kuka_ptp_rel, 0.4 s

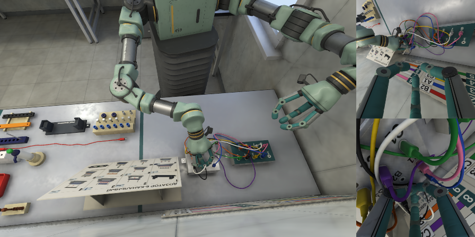R joints 73 24 -79 81 67 -79 75, 704 -105 91, 61 8 -79, 78 11 61, 2, tips 0 -5 143, 10 3 146, -11 4 146. L joints 95 22 -67 41 142 -110 -21, 677 138 319, 11 -60 -79, -14 78 -61, 27, tips 0 21 146, 19 -11 147, -19 -11 146. Torso joints 353. Base. Camera 801 -242 777, -44 12 -89, 28 96 0

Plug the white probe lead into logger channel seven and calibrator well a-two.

R: PTP_REL {A1 0.69, A2 0.30, A3 0.24, A4 0.88, A5 0.91, A6 -1.13, A7 0.48}
R: GRIP(19.1)
L: PTP_REL {A1 -0.02, A2 0.26, A3 -0.01, A4 0.62, A5 -0.01, A6 0.14, A7 0.26}
L: GRIP(27.5)
